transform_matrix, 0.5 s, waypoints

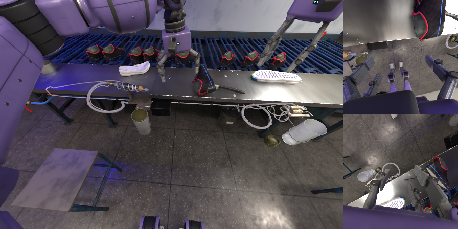R 596 -301 254, 0 0 -100, 69 72 0, 61. L 662 6 151, 1 -15 -99, 13 -98 15, 128. Camera 213 6 424, 64 5 -77, 8 -100 0
right matrix: -0.723 0.691 -0.002 0.596 0.691 0.723 -0.003 -0.301 -0.001 -0.004 -1.000 0.254; gripper: 0.061
left matrix: 0.991 0.134 0.014 0.662 0.135 -0.980 -0.146 0.006 -0.006 0.147 -0.989 0.151; gripper: 0.128

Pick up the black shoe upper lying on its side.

right matrix: -0.238 0.971 0.004 0.638 0.971 0.238 -0.002 -0.289 -0.003 0.003 -1.000 0.227
left matrix: 0.978 0.204 0.039 0.739 0.207 -0.950 -0.236 -0.105 -0.011 0.238 -0.971 0.118
